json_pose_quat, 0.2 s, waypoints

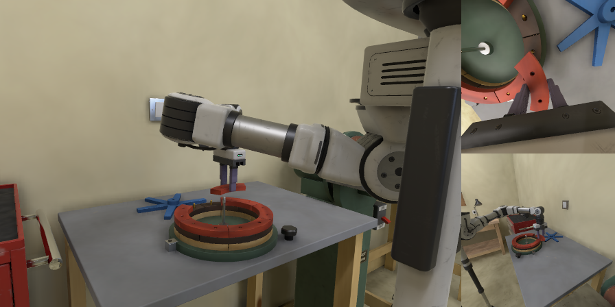R 755 -50 103, 0 0 -100, 100 1 0, 37. Base. Camera -7 499 351, 80 -58 -15, -59 -81 3
{"arm": {"position": [0.755, -0.050, 0.103], "rotation": [0.002, 0.702, 0.712, -0.001], "gripper": 0.037}, "base": [0.000, 0.000, 0.000]}

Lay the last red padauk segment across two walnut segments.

{"arm": {"position": [0.758, 0.008, 0.103], "rotation": [0.002, 0.705, 0.709, 0.000], "gripper": 0.000}}
